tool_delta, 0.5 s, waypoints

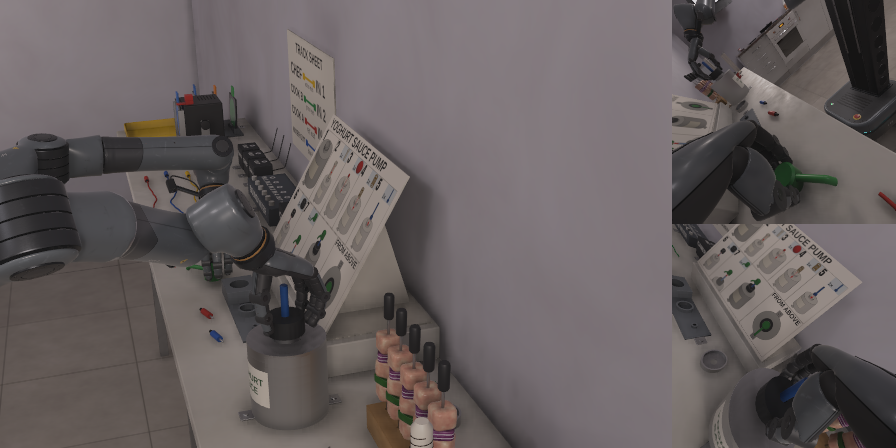R -96 622 1219, 0 100 0, 76 0 65, 49, tips 15 15 124, 27 81 125, 6 80 125, -15 73 121. L -278 759 1716, 0 100 0, -15 0 99, 26, tips 17 -24 123, 25 -67 125, 6 -66 125, -14 -59 121. Camera 1600, -1 36 93, 100 3 0

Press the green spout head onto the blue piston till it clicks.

R504501500500501613485t506532492i498479496m500488497r500500500 L500500500500500500485t507456480i498530488m500514494r500499500
